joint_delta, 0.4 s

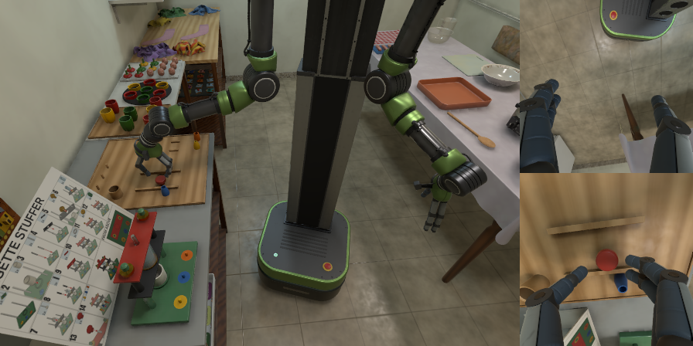R joints 61 -6 88 -11 -42 -164, 264 -575 69, 0 0 -100, -31 95 0, 53, tips 0 -36 145, 12 35 147, -12 35 146. L joints 47 -18 90 -28 -100 -45, 170 390 24, 0 0 -100, -100 0 0, 126, tips 0 75 145, 12 -74 147, -12 -74 147. Torso joints 816. Base. Camera 896 3 809, -68 -19 -70, -26 97 -2

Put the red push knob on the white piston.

R499517423485559520500t500500500i500501500m500500500 B500500500
